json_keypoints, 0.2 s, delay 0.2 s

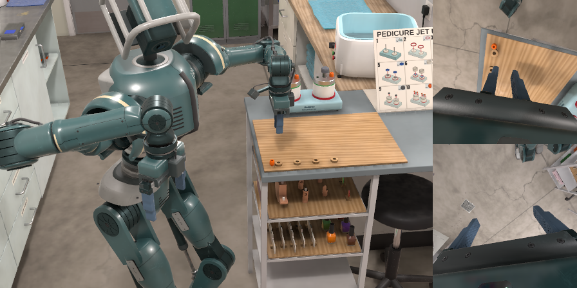R 299 -376 292, 0 0 -100, 0 100 0, 110. L 302 264 129, 0 0 -100, -51 86 0, 26. Base. Camera 873 -1181 1040, -41 74 -53, 89 46 -4
{"right": {"points": [299.4, -375.5, 411.5, 299.4, -440.9, 291.8, 299.4, -310.9, 291.3]}, "left": {"points": [301.5, 263.7, 248.9, 289.8, 284.1, 128.9, 313.6, 244.3, 128.8]}, "base": [0.0, 0.0, 0.000]}

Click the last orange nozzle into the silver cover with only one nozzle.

{"right": {"points": [299.5, -375.6, 411.4, 299.4, -440.9, 291.6, 299.4, -310.9, 291.2]}, "left": {"points": [298.4, 219.0, 184.3, 286.3, 239.0, 64.3, 310.1, 199.3, 64.3]}, "base": [-0.1, 0.1, 0.000]}
